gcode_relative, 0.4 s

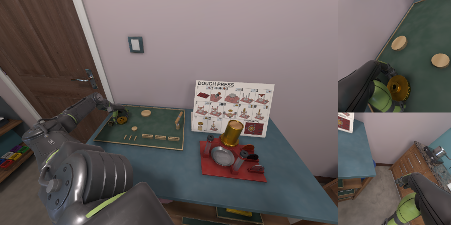R 422 -294 252, 0 0 -100, 100 0 0, 96, tips 15 -12 123, 21 106 124, 4 106 125, -13 107 122, -28 104 102. L 235 751 22, -1 1 -100, -98 -22 0, 59, tips 15 -9 125, 24 -83 126, 6 -83 125, -10 -40 63, -21 -40 57. Base. Head 51 38. Camera 74 68 574, 50 61 -62, 77 -63 0

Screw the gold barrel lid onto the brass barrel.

T1 G91 G1 X0.0 Y0.3 Z0.0
T2 G91 G1 X2.9 Y-6.3 Z16.1 A0.0 B0.0 C0.0 S33.9
T2 M100 (thumb) -0.1 -1.1 -0.5
T2 M100 (index) -0.4 1.1 0.1
T2 M100 (middle) 0.0 1.1 0.0
T2 M100 (ring) 0.1 0.0 -2.7
T2 M100 (little) 0.2 -0.4 -2.9
